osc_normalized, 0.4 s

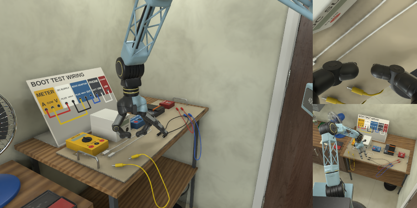R 735 -121 55, -2 -1 -100, -86 -52 2, 17, tips 0 -21 158, 30 125 157, 0 19 160, -30 125 157. Base. Camera 449 605 452, 24 -92 -32, -97 -26 0

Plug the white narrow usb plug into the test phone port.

[0.132, -0.006, -0.078, 0.002, -0.003, -0.423, 0.77, 0.000, 0.000, 0.000, 0.000, 0.000, 0.000, 0.000, 0.000, 0.000, 0.000, 0.000, 0.000, 0.000, 0.000, 0.000]
